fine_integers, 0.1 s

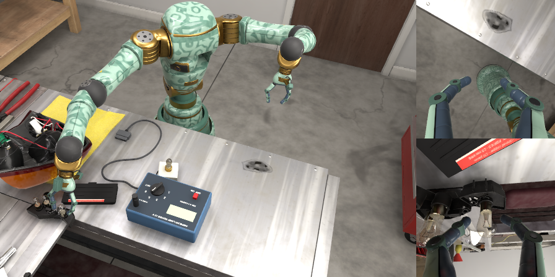R 508 -565 51, 37 -37 -85, 71 70 0, 34, tips 0 -23 96, 0 22 97. L 462 119 171, 12 -19 -97, -35 -93 14, 33, tips 0 22 97, 0 -22 96. Camera 1151 -484 919, -61 33 -72, 43 90 5
50801,-56454,5101,10108,24128,-2873,3421,0,-2284,9598,0,2227,9667,46156,11873,17150,29193,-5091,2229,3345,0,2248,9660,0,-2188,9641

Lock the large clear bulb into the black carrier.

50880,-55619,9267,10092,24125,-2870,3472,0,-2296,9595,0,2256,9659,46138,11904,17163,29189,-5089,2235,3359,0,2256,9658,0,-2170,9721
